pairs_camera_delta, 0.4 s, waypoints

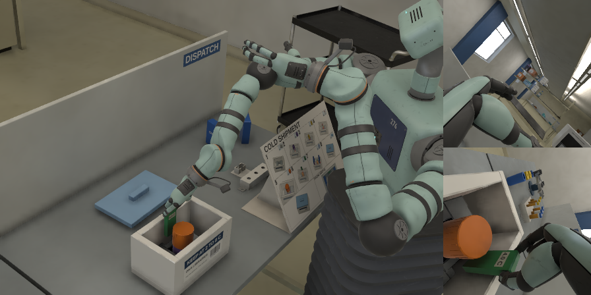R -143 178 1589, -44 60 67, -60 36 -71, 19, tips 13 18 104, 13 61 105, 5 37 53. L 98 -218 1199, -42 -58 70, 89 -10 45, 81, tips 13 10 103, 18 -89 104, 3 -89 105. Base. Camera 2036, 7 -84 -54

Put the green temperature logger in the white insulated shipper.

R: position x=-5 y=+26 z=+19 rotation rx=+0.1 ry=+0.0 rz=+0.0 grip=-15 thumb thumb_x=+1 thumb_y=+16 thumb_z=-4 index index_x=+2 index_y=-16 index_z=-4 middle middle_x=+0 middle_y=+0 middle_z=+1 | L: position x=+1 y=+0 z=+0 rotation rx=-0.1 ry=+0.0 rz=+0.0 | base forward=+0 left=+0 turn_left=+0.0
